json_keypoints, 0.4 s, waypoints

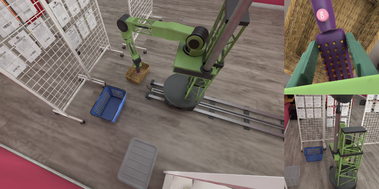R 669 -212 203, 13 -32 -94, -90 -44 3, 51. Camera 177 964 1636, 18 -46 -87, -95 -30 -4
{"arm": {"points": [653.3, -173.1, 315.3, 701.0, -196.1, 201.9, 636.8, -227.5, 203.7]}}

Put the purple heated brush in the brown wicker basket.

{"arm": {"points": [668.1, -177.6, 187.3, 703.4, -214.7, 74.7, 644.0, -222.4, 74.5]}}
